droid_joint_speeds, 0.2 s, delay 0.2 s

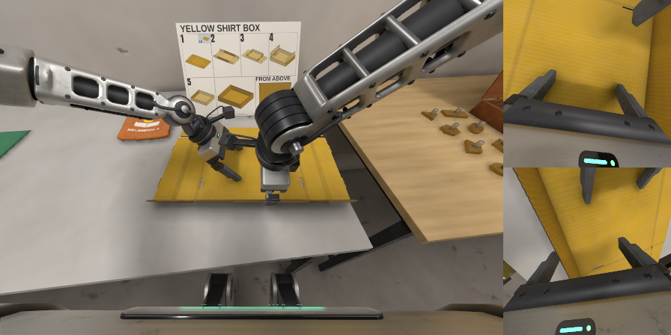R joints 123 13 -123 126 -93 57 19, 347 -40 70, 28 0 -96, 96 -1 28, 110. L joints 104 32 -129 99 -45 30 -57, 442 42 18, 0 -59 -81, -100 1 0, 110. Torso joints 333. Base. Head 0 52. Camera 114 0 400, 62 0 -78, 0 -100 0

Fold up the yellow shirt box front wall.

[-0.03, -0.06, -0.01, 0.17, -0.18, -0.02, 0.25, 0.00, 0.00, 0.00, 0.00, 0.00, 0.00, 0.00, 0.00, 0.00, 0.000, 0.000, 0.000, 0.00, 0.00, 0.00]
